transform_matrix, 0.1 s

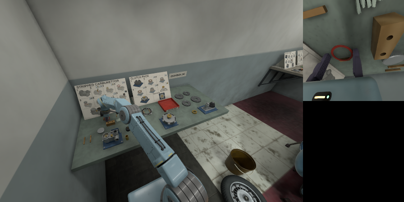R 726 277 813, 0 15 -99, -100 -1 0, 60. Camera 20 151 1468, 74 -31 -60, -38 -92 0
matrix: 0.013 -1.000 0.000 0.726 -0.989 -0.013 0.149 0.277 -0.149 -0.001 -0.989 0.813; gripper: 0.060

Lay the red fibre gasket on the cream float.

matrix: 0.013 -1.000 -0.002 0.726 -0.989 -0.013 0.149 0.277 -0.149 0.000 -0.989 0.810; gripper: 0.020
